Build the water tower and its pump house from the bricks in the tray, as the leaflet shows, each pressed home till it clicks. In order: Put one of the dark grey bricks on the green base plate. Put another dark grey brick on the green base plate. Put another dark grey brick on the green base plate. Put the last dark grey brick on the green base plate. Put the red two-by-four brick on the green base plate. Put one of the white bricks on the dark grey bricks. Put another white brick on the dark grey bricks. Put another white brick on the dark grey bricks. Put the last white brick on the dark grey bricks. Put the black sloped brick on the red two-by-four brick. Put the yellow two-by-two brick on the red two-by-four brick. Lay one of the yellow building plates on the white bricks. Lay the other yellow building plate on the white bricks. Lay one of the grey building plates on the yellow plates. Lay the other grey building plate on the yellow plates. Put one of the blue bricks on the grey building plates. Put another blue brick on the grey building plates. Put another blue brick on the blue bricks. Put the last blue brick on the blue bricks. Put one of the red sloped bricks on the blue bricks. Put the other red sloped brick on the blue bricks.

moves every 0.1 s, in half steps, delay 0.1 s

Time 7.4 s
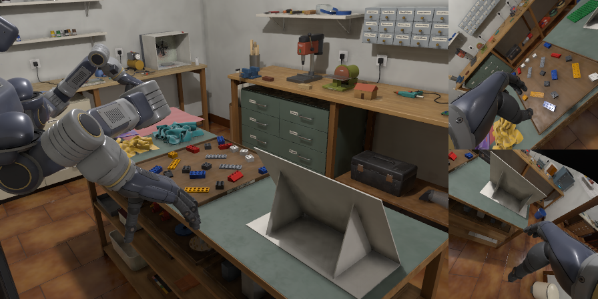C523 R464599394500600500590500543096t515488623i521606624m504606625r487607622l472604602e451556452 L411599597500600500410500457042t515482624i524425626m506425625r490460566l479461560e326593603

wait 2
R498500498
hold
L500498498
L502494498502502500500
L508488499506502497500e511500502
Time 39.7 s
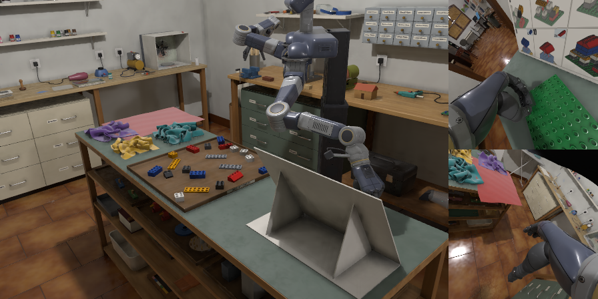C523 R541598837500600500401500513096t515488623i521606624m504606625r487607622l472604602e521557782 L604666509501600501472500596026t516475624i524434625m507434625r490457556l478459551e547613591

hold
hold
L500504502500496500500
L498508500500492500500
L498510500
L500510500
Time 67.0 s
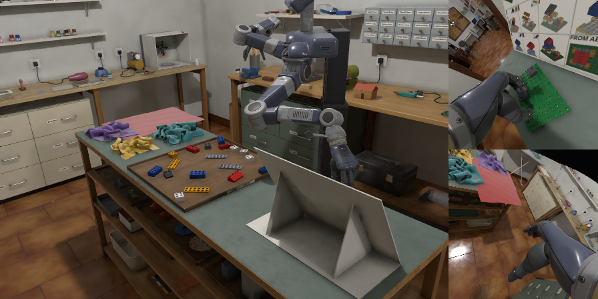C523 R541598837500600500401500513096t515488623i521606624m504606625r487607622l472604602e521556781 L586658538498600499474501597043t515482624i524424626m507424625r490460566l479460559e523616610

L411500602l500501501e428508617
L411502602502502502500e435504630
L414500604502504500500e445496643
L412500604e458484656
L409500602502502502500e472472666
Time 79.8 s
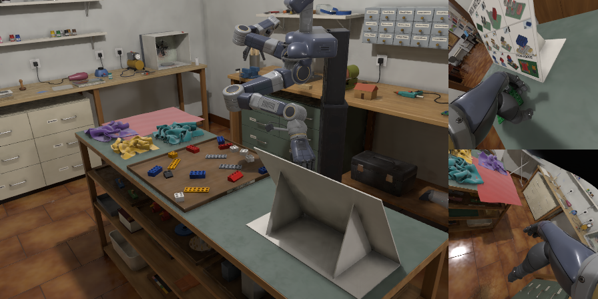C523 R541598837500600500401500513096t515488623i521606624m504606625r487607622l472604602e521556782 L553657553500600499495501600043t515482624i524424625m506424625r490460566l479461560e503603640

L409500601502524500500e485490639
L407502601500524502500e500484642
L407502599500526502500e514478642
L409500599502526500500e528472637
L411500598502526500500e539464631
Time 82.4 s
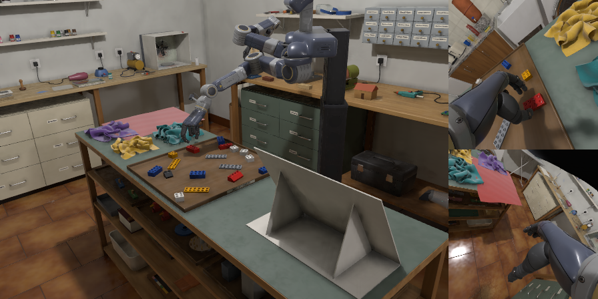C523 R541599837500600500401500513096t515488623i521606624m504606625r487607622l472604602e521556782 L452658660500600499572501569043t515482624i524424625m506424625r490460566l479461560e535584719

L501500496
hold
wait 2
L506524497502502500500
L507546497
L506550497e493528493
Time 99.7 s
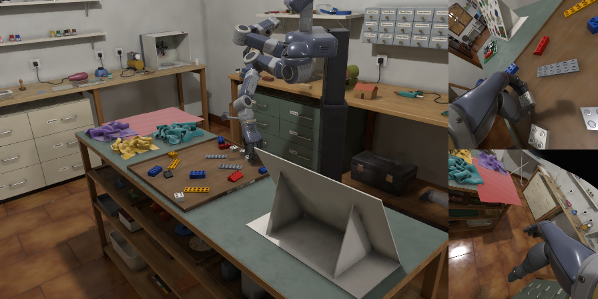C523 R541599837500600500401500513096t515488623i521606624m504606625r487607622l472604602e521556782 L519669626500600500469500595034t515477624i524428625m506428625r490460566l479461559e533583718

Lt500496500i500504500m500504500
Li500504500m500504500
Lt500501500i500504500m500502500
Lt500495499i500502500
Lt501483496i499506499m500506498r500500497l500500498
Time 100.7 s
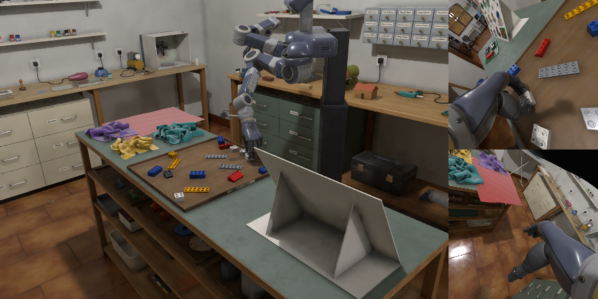C523 R541599837500600500401500513096t515488623i521606624m504606625r487607622l472604602e521556782 L520664625500600500469500595026t515473624i523432625m506432625r490460561l479460555e534579718

L547440434r500500497l500500498e450446459
L558464418500502500500e421444427
L559486416m500514495r500499497l500499498e410450399
L561496415e413476394
L564500417e426536408
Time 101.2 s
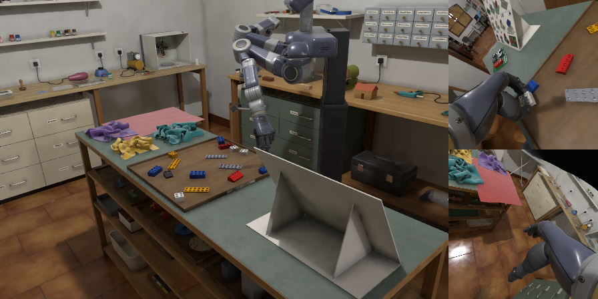C523 R541599837500600500401500513096t515488623i521606624m504606625r487607622l472604602e521556782 L534655605500600501470499595026t515473624i523432625m506432625r490459557l479459552e514566696

L564500419r500499499l500499499e437578416
L567500410
L573500399
L577500392500502500500r499499499
L579500392e489568335
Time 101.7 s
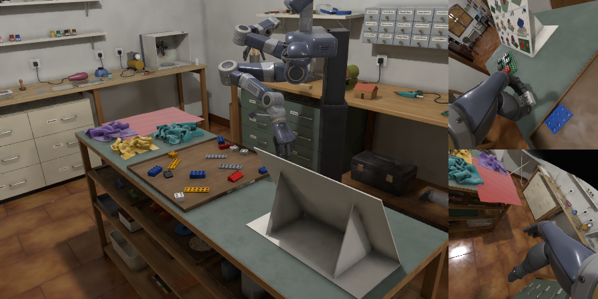C523 R541599837500600500401500513096t515488623i521606624m504606625r487607622l472604602e521556782 L552655580500600500470500595026t515473624i523432625m507432625r490458556l478458551e499590663

L581500391e510548335
L581500391498502500500e527532342
L582500393e544522353
L582498395e555514368
L580498393e565508380
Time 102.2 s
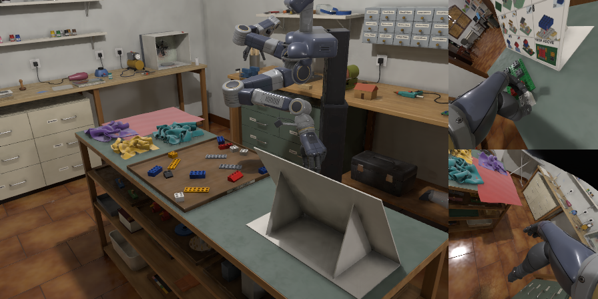C523 R541598837500600500401500513096t515488623i521606624m504606625r487607622l472604602e521556782 L574655550500600501472499596026t515473624i523432625m507432625r490458556l478458551e508599621

L578500394e573500391
L580500393498500500500
L579498392
L575500399
L566502408e582494440
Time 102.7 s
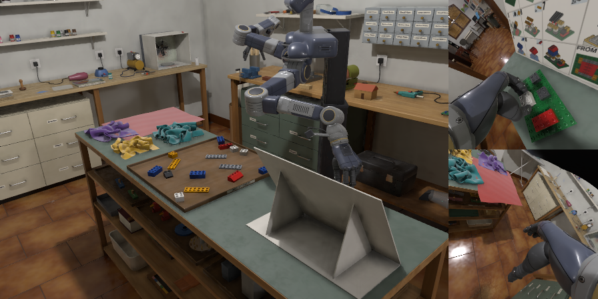C523 R541598837500600500401500513096t515488623i521606624m504606625r487607622l472604602e521556782 L595655522500600501472499596026t515473624i523432625m507432625r490458556l478458551e531599595

L551508427498500498500e569494457
L537512448
L519518472
L506520489
L500518498
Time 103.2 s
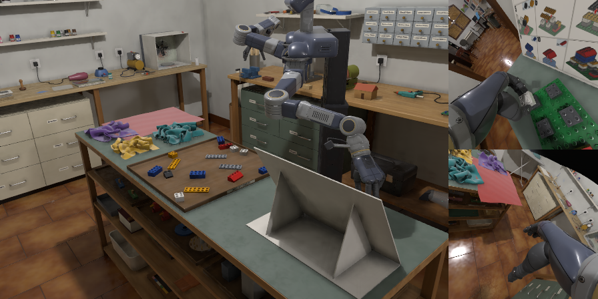C523 R541598837500600500401500513096t515488623i521606624m504606625r487607622l472604602e521556782 L603660510500600501473499596026t515473624i523432625m507432625r490458556l478458551e544600588

L502514500
L502508500
L502502502
hold
hold
hold
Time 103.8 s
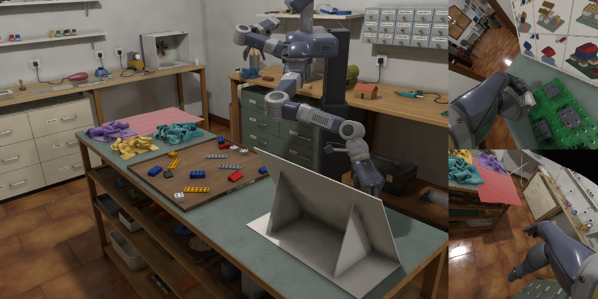C523 R541598837500600500401500513096t515488623i521606624m504606625r487607622l472604602e521556782 L603662509500600500472500596026t515473624i523432625m507432625r490458556l478458551e544601588

hold
L502498502
L503496504
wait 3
L502504502
L502508502
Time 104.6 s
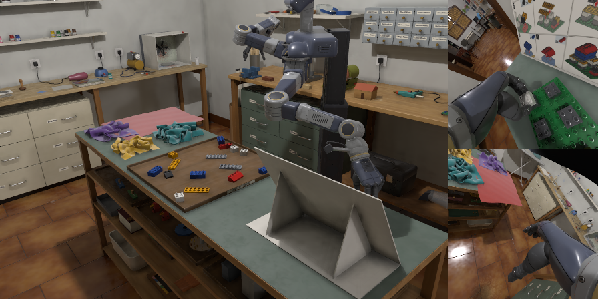C523 R541598837500600500401500513096t515488623i521606624m504606625r487607622l472604602e521556782 L603662510500600500472500596026t515473624i523432625m507432625r490458556l478458551e544602588

L503510504
L502508502
L502510502
L502516502
L502522502
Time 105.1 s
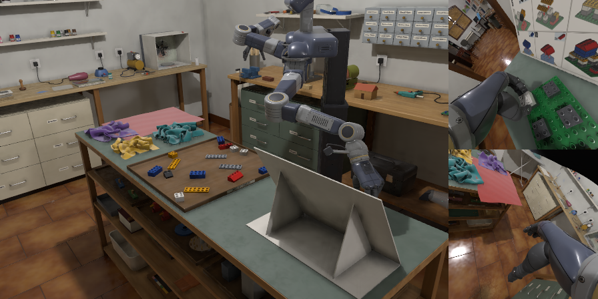C523 R541599837500600500401500513096t515488623i521606624m504606625r487607622l472604602e521556782 L603664510500600499472501596026t515473624i523433625m507432625r490458556l478458551e544603588

L502526502
L502524502
L502522500502502502500
hold
hold
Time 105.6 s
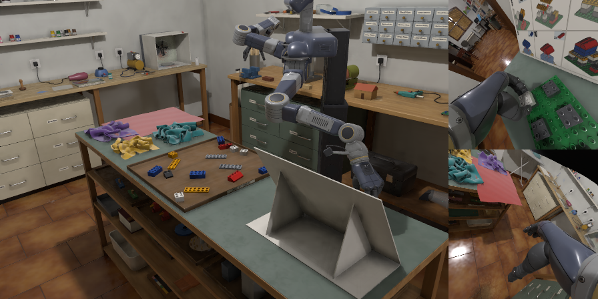C523 R541599838500600500401500513096t515488623i521606624m504606625r487607622l472604602e521556782 L603665510500600499473501596026t515473624i523433625m507433625r490458556l478458551e545604588

L500510502
L500500502t502479493i499510497m499510496r500499500e496492499
L502500500t500493498i500504499m500504499e498492498
Lt500501500i500499500m500499500r500501500e498496500
Lt500501500i500498500m500498500r500501500
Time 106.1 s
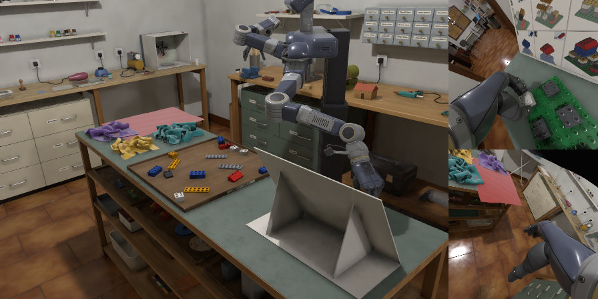C523 R541598837500600500401500513096t515488623i521606624m504606625r487607622l472604602e521556782 L604665510500600500473500596028t515475624i524432625m507432625r490458556l478458551e544602588

Lt500502500i500496500m500497500
Lt500503500i500496500m500496500
Lt500506500i500495500m500495500r500500503l500501501
Lt500504500i500498500m500497500r500501504l501502506
Lt500502500i500499500r500501507
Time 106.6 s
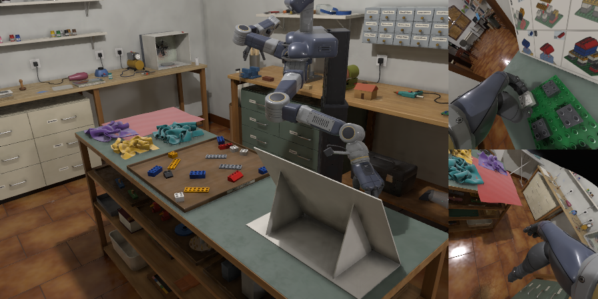C523 R541598837500600500401500513096t515488623i521606624m504606625r487607622l472604602e521556782 L604665510500600500473500596039t515480624i524426625m507426625r490459559l478460553e544602588

Ll500501503
L501494504r500500504l500500502
L496476511500498500500l500500502
L486456523500496500500t500502500i500498500m500498500r500500502
L465458553500492500500
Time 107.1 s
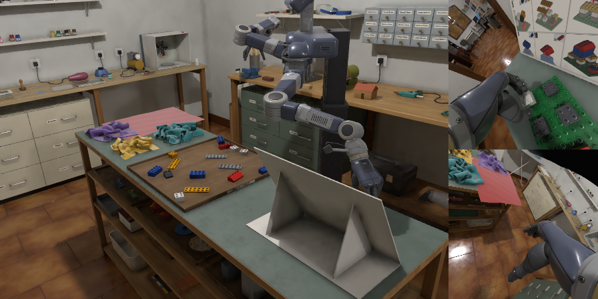C523 R541598837500600500401500513096t515488623i521606624m504606625r487607622l472604602e521556782 L602660512500600500471500596040t515481624i524426625m507426625r490459565l478461558e541601589

L445470586500486500500l501500501e407490556
L430484607500482500500e396492576
L428494613502480500500e399496592
L428500613502480502500e406498605
L430502613502478502500e416494615
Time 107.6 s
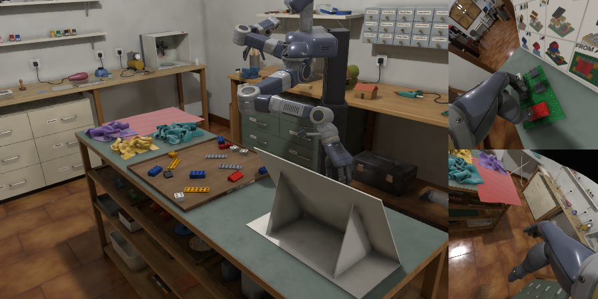C523 R541599837500600500401500513096t515488623i521606624m504606625r487607622l472604602e521556782 L583656539500600499456501590043t515482624i524424625m507424625r490459566l479461559e515599611

L430502613502476502500e424486628
L428500613502476500500e437476640
L428500613502476500500e450464648
L428502613502476500500
L428502613502474502500
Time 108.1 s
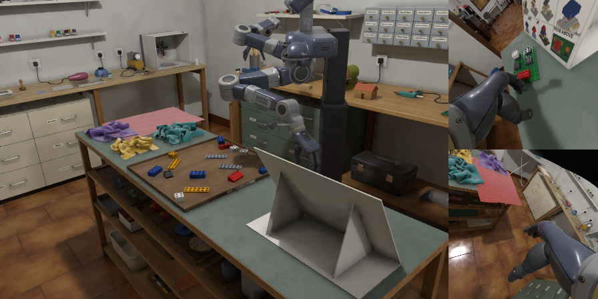C523 R541599837500600500401500513096t515488623i521606624m504606625r487607622l472604602e521556782 L563656570500600499437501578043t515482624i524424625m507424625r490459566l479461559e499593649

L427500611502474502500
L425500612502474500500
L427502611502474500500
L427502611502476500500
L427500609502476500500e571490617
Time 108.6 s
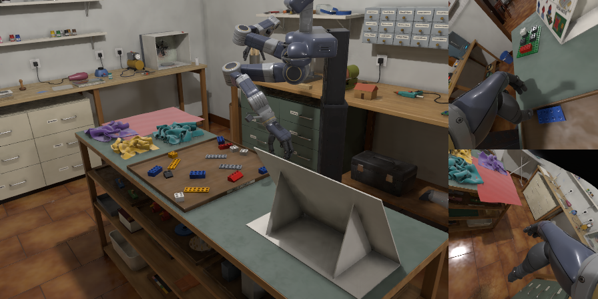C523 R541599837500600500401500513096t515488623i521606624m504606625r487607622l472604602e521556782 L543656600500600499421500561043t515482624i524424625m507424625r490459566l479461559e510590693

L427500609502476500500e571484599
L425500610502476500500e568484579
L425502610502478500500e560482562
L427502607502480502500e549480544
L435504596502484502500e536488528
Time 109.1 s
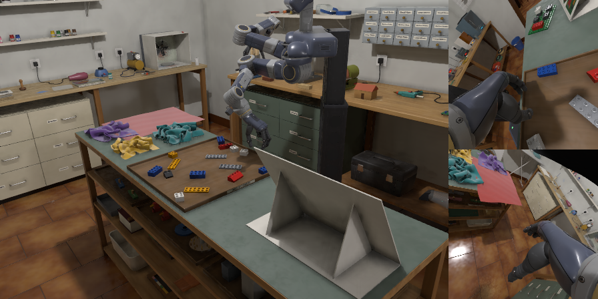C523 R541599837500600500401500513096t515488623i521606624m504606625r487607622l472604602e521556782 L523656630500600499410500543043t515482624i524424625m507424625r490459566l479461559e528585714

L446506579502486500500e521488516
L462512556e512496508
L474514533502496502500
L486510515
L497504505
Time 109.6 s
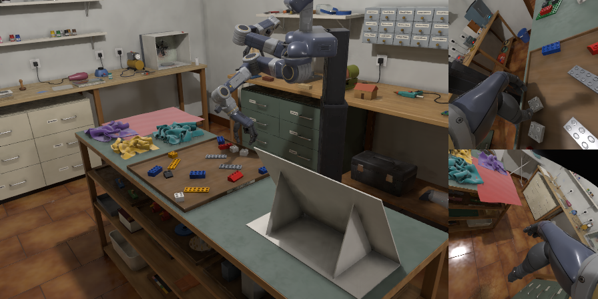C523 R541599837500600500401500513096t515488623i521606624m504606625r487607622l472604602e521556782 L514659644500600499407500537043t515482624i524424625m507424625r490459566l479461559e532585716

hold
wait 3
L501500496
L501500494
hold
hold
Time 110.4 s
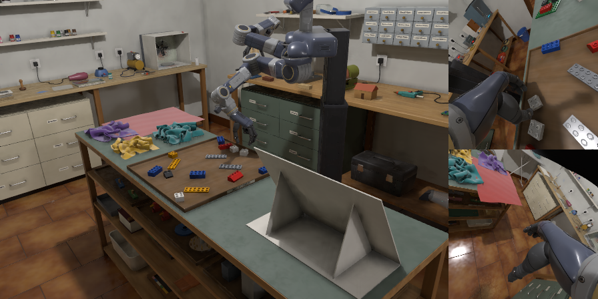C523 R541599837500600500401500513096t515488623i521606624m504606625r487607622l472604602e521556782 L514659644500600500407500537043t515482624i524424625m507424625r490459566l479461559e531585716

L502500498
hold
L502514498500498500500
L501538496
L501550494e485526486
L499546496
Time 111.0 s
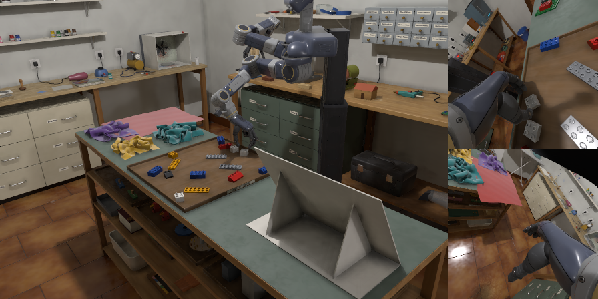C523 R541599838500600500401500513096t515488623i521606624m504606625r487607622l472604602e521556782 L514665643500600500407500536043t515482624i524424625m507424625r490460566l479461559e530589715

L502530498502500500500t500495500i500505500m500505500
L502512500
Lt500495500i500505500m500505500
L502500498t500496500i500505500m500505500
Lt500496500i500505500m500505500
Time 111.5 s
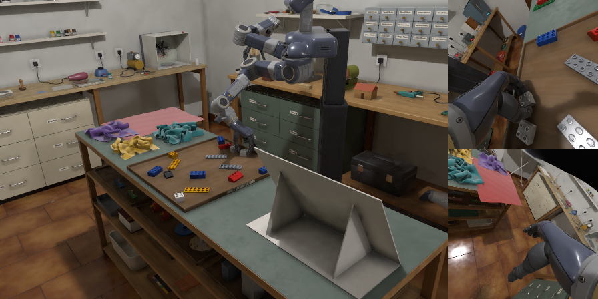C523 R541599838500600500401500513096t515488623i521606624m504606625r487607622l472604602e521556782 L514669644500600500407500536032t515477624i524430625m507430625r490459566l479461559e529591714

Li500505500m500505500
Lt500499500i500501500m500501500
Lt501489497i499505498m500504498r500500499l500500499
Lt502478494i499509497m499509496r500500497l500500497
Lt502471491i498513496m499512495
L504486497t502473491m499512495r500500497
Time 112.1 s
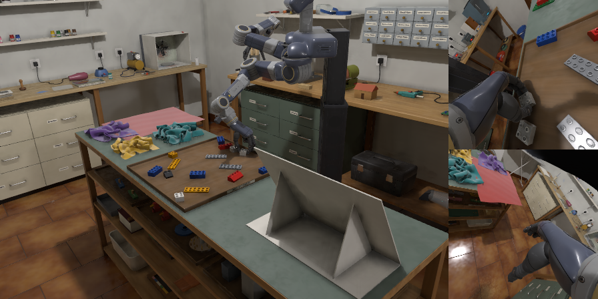C523 R541599837500600500401500513096t515488623i521606624m504606625r487607622l472604602e521556782 L513670643500600500407500536026t515474624i524433625m506433625r490460563l479461557e529591714

L505460495t502473491i498514496m500514495r500500497l501499498
L514440475500504500500l501499498e501472504
L530436443500510500500r500500497l501499498e489472494
L547450414500514500500l500500498e474486480
L557474394500518500500r500499497l500500498e459498467
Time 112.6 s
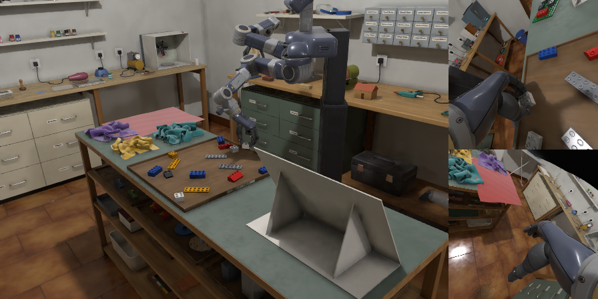C523 R541599838500600500401500513096t515488623i521606624m504606625r487607622l472604602e521556782 L519656633500600500409500542026t515474624i523433625m507433625r490460560l479460554e527585713

L562492385500520500500e449512455
L565498382500522500500r500499498l500499498e439514436
L565500382498522500500e437514424
L565502382498524500500e434510409
L565502382498524500500r500499499l500499499e435502390
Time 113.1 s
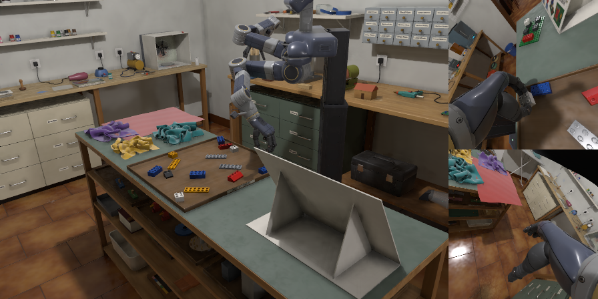C523 R541599837500600500401500513096t515488623i521606624m504606625r487607622l472604602e521556782 L536655601500600501420499559026t515474624i523433625m507433625r490459557l478459551e510587694

L565502382498524500500e441496371
L563500380498526500500e451488361
L563502380498526500500e467486347
L565500382498526500500e487488344
L567500382498526500500e501492345
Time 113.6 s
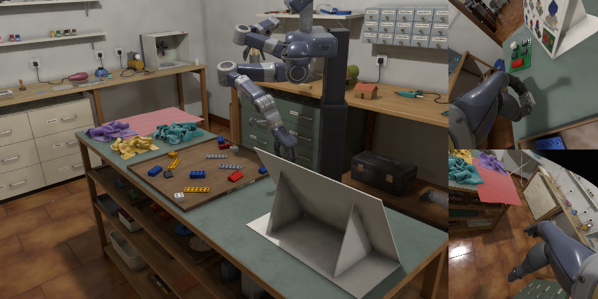C523 R541599837500600500401500513096t515488623i521606624m504606625r487607622l472604602e521556782 L553655570500600502436499577026t515474624i523433625m507433625r490458556l478458551e499584654

L565500380496524501500e519500350
Re498502498 L565500380496524501500e535510361
L563500382498524500500e547518371
L563500382498524500500e559516379
L563500382498522502500e572516385
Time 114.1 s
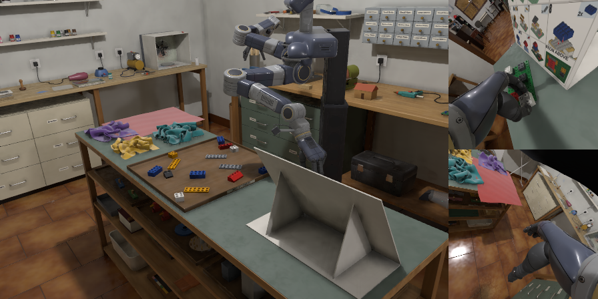C523 R541598837500600500401500513096t515488623i521606624m504606625r487607622l472604602e521557782 L571655538501600501454499589026t515474624i523433625m507433625r490458556l478458551e509585616

L563500382498522502500e582512393
L560502387498520500500e585512409
L554504396496516501500e585512423
L543510417498514502500
L530516442498510502500
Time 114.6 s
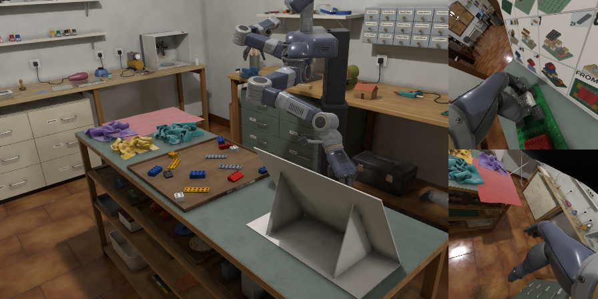C523 R541598837500600500401500513096t515488623i521606624m504606625r487607622l472604602e521557782 L586656510501600501470499595026t515474624i523433625m507433625r490458556l478458551e532589592

L516520464
L505522485
L500518498
L500516502
L502512502
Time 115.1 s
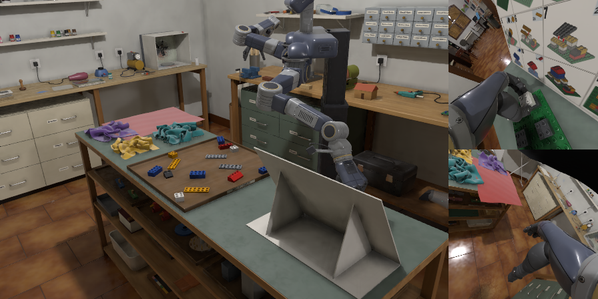C523 R541598837500600500401500513096t515488623i521606624m504606625r487607622l472604602e521557782 L588661505500600501472499596026t515474624i523433625m507433625r490458556l478458551e537593589

hold
Lt503473490r499499499
L500498500
hold
hold
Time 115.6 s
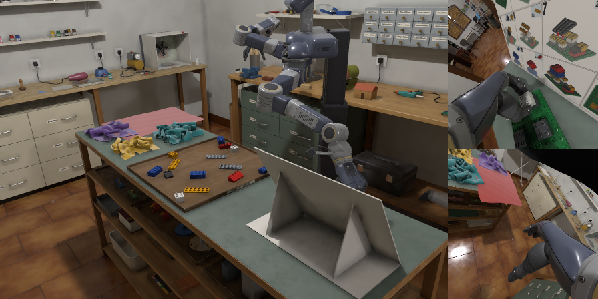C523 R541598837500600500401500513096t515488623i521606624m504606625r487607622l472604602e521557782 L588662505500600500472500596026t515474624i523433625m507433625r490457556l478458551e537593589

hold
hold
L503498506
hold
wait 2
L502502500500502500500
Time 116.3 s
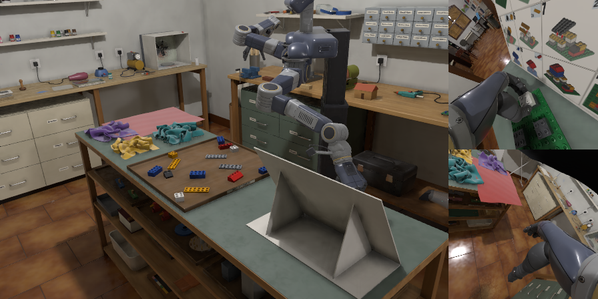C523 R541598837500600500401500513096t515488623i521606624m504606625r487607622l472604602e521557782 L588662506500600500472500596026t515474624i523433625m507433625r490457556l478458551e537593590

L502504498
L502508500
L500508500
L500512502
L502514502
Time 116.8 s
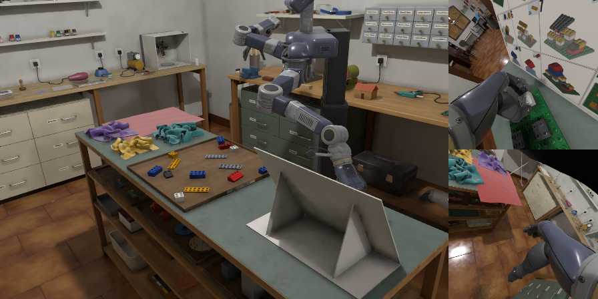C523 R541598837500600500401500513096t515488623i521606624m504606625r487607622l472604602e521557782 L588664505500600500472500596026t515474624i523433625m507433625r490457556l478458551e537594590

L502520502
L502526502e504506499
L502522502
hold
hold
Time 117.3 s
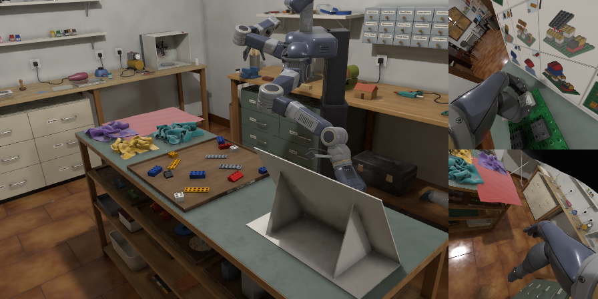C523 R541599838500600500401500513096t515488623i521606624m504606625r487607622l472604602e521557782 L588665505500600499472501596026t516474624i523434625m507434625r490457556l478458551e538595589

L502510502
L502500502t502479494i499510498m499510497
L502498502t501493499i500503500m499504499
Lt500501500i500499500m500499500
Lt500502500i500498500m500498500
Lt500503500i500497500m501497500
